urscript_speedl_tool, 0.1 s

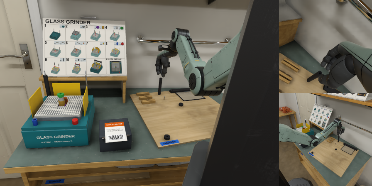R 150 357 1011, 0 100 0, -29 0 96, 24, tips 19 34 149, 31 77 150, 8 78 150, -13 49 79. Base. Camera 509, 2 44 90, 100 -5 0

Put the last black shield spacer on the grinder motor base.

speedl(in_tool([-0.006, 0.002, 0.003, 0.00, 0.00, 0.00]), a=5)
rq_move(202)
set_thumb([0.000, 0.000, 0.000])
set_index([0.000, 0.000, 0.000])
set_middle([0.000, 0.000, 0.000])
set_ring([0.000, 0.000, 0.000])
set_base([0.000, 0.000, 0.00])
